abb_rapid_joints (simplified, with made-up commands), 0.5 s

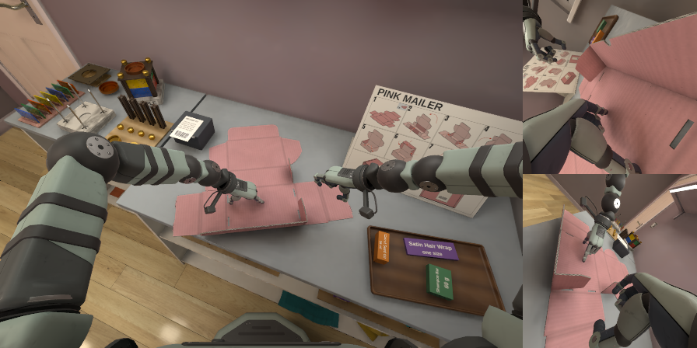R joints 121 43 18 111 -5 -1 -82, 483 -189 120, 6 7 -100, 62 78 9, 32, tips 12 9 91, 13 70 92, 6 36 63, -9 34 55. L joints 94 15 34 79 -2 -16 -102, 512 47 10, 12 2 -99, -4 100 1, 61, tips 13 11 102, 13 -90 103, 5 -36 62, -8 -34 55. Torso joints 766. Base. Head 0 54. Camera 123 -1 710, 58 0 -81, 0 -100 0
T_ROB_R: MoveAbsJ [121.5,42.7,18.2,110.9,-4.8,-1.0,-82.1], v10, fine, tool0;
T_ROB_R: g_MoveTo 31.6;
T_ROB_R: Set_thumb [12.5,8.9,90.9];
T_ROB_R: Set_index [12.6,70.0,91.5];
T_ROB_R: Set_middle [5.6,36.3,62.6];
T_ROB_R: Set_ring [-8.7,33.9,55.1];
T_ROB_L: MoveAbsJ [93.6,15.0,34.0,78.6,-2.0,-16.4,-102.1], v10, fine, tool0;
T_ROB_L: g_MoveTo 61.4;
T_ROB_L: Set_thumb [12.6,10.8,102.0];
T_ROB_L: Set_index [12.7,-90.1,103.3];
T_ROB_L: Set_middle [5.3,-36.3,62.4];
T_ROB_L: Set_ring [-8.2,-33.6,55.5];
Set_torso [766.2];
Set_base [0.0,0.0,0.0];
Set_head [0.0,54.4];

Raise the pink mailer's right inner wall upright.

T_ROB_R: MoveAbsJ [109.5,40.1,18.0,86.9,-14.4,-30.4,-95.3], v200, fine, tool0;
T_ROB_R: g_MoveTo 31.8;
T_ROB_R: Set_thumb [12.4,8.7,90.5];
T_ROB_R: Set_index [12.6,70.4,91.3];
T_ROB_R: Set_middle [5.1,36.6,63.1];
T_ROB_R: Set_ring [-8.7,34.0,54.8];
T_ROB_L: MoveAbsJ [91.1,14.0,33.2,76.5,-2.3,-18.0,-103.4], v30, fine, tool0;
T_ROB_L: g_MoveTo 46.1;
T_ROB_L: Set_thumb [8.7,3.8,103.1];
T_ROB_L: Set_index [23.6,-87.2,104.2];
T_ROB_L: Set_middle [5.1,-36.3,62.9];
T_ROB_L: Set_ring [-8.2,-33.6,55.4];
Set_torso [765.0];
Set_base [0.2,0.0,0.0];
